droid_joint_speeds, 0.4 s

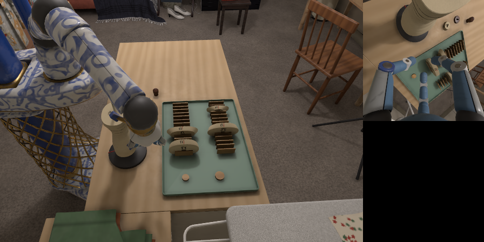R joints 59 55 11 62 4 85 -86, 403 -378 199, -5 43 -90, 83 51 20, 38, tips 0 -27 147, 23 13 147, -23 14 146. Torso joints 590. Base. Camera 475 -846 803, 5 66 -75, 100 -8 0

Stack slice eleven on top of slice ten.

[-0.34, -0.13, 0.15, 0.34, -0.42, -0.64, -0.61, 0.73, 0.000, 0.000, 0.000, 0.000, 0.000, 0.000, 0.000, 0.000, 0.000, 0.000, 0.000, 0.000, 0.000]
